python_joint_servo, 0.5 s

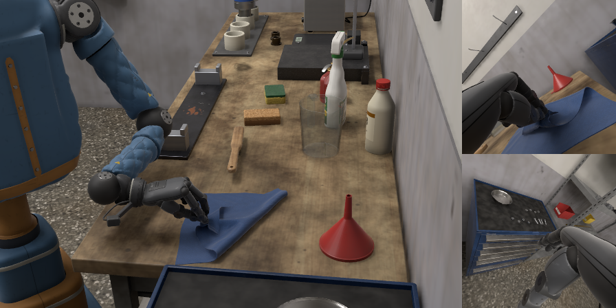R joints 98 28 -59 119 71 -115 79, 430 -99 401, 0 0 -100, 100 0 0, 96, tips 17 -13 122, 29 106 124, 6 107 125, -18 107 121. L joints 23 26 -55 101 -47 -108 92, 484 300 43, 39 54 -74, -43 -61 -67, 0, tips 15 -47 123, 24 -51 125, 6 -49 124, -14 -42 57. Torso joints 465. Camera 1445 -249 781, -74 49 -47, 57 82 -5
right.servo_j([1.706, 0.491, -1.030, 2.069, 1.237, -2.001, 1.373])
right.gripper.move(0.096)
right.move_thumb(0.017, -0.013, 0.122)
right.move_index(0.029, 0.106, 0.124)
right.move_middle(0.006, 0.107, 0.125)
right.move_ring(-0.018, 0.107, 0.121)
left.servo_j([0.400, 0.454, -0.951, 1.758, -0.823, -1.880, 1.607])
left.gripper.move(0.000)
left.move_thumb(0.015, -0.047, 0.123)
left.move_index(0.024, -0.051, 0.125)
left.move_middle(0.006, -0.049, 0.124)
left.move_ring(-0.014, -0.042, 0.057)
torso.move(0.465)

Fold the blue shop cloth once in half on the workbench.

right.servo_j([1.706, 0.492, -1.030, 2.072, 1.237, -2.002, 1.375])
left.servo_j([0.461, 0.140, -0.828, 1.421, -0.988, -1.745, 1.563])
left.move_thumb(0.023, -0.084, 0.099)
left.move_index(0.022, -0.027, 0.113)
left.move_middle(0.006, -0.032, 0.112)
left.move_ring(-0.013, -0.042, 0.057)
